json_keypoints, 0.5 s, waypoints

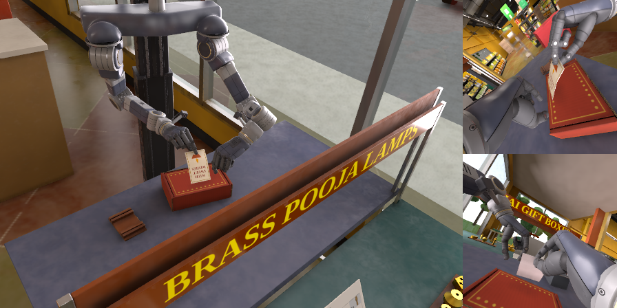R 444 14 167, 77 34 -54, 57 0 82, 0, tips 16 41 124, 17 53 125, 6 45 63, -10 43 56, -22 42 51. L 524 85 129, 5 -23 -97, -20 95 -23, 13, tips 15 -27 125, 15 -67 125, 6 -43 75, -10 -40 66, -21 -39 60. Base. Camera 1448 -331 963, -72 35 -60, 39 92 7
{"right": {"points": [351.2, -27.0, 231.4, 438.3, 13.7, 158.9, 449.7, 13.7, 175.3], "thumb": [15.6, 41.3, 123.6], "index": [16.5, 52.9, 125.0], "middle": [6.4, 45.3, 63.0], "ring": [-9.9, 43.4, 55.9], "little": [-22.0, 41.6, 50.8]}, "left": {"points": [519.0, 112.5, 246.0, 521.1, 101.3, 125.4, 527.8, 69.6, 133.0], "thumb": [14.9, -27.0, 124.7], "index": [15.2, -67.1, 125.1], "middle": [6.0, -43.4, 74.7], "ring": [-9.9, -40.2, 66.2], "little": [-21.3, -39.0, 60.0]}, "base": [0.0, 0.0, 0.000]}

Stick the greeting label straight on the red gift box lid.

{"right": {"points": [361.1, -25.0, 215.2, 450.6, 14.5, 145.0, 462.0, 13.0, 161.6], "thumb": [15.8, 43.6, 122.5], "index": [17.1, 49.4, 123.6], "middle": [6.4, 44.3, 66.0], "ring": [-10.0, 42.7, 57.1], "little": [-21.0, 40.6, 52.8]}, "left": {"points": [520.7, 106.5, 245.1, 522.1, 97.7, 124.2, 528.9, 65.4, 131.3], "thumb": [15.0, -26.7, 124.7], "index": [14.9, -67.6, 125.1], "middle": [5.9, -43.3, 74.7], "ring": [-10.0, -39.5, 65.8], "little": [-21.0, -39.7, 59.5]}, "base": [-0.1, 0.3, 0.000]}
